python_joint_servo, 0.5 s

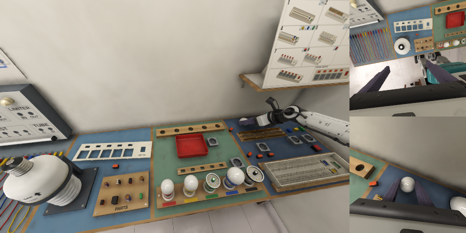R joints 63 64 -84 63 -69 32 145, 625 -488 23, 61 19 -77, 30 -95 0, 51. L joints 10 124 30 107 -41 112 -146, 268 350 450, 0 0 -100, 0 -100 0, 128. Torso joints 375. Base. Head -6 43. Camera 152 -8 549, 73 -7 -68, -10 -99 0
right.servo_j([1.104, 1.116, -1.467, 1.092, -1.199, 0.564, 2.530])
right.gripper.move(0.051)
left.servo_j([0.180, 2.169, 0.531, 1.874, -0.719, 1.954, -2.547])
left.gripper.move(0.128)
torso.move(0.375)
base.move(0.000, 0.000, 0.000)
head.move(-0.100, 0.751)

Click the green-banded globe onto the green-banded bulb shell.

right.servo_j([1.253, 1.292, -1.527, 1.435, -1.440, 0.589, 2.877])
right.gripper.move(0.042)
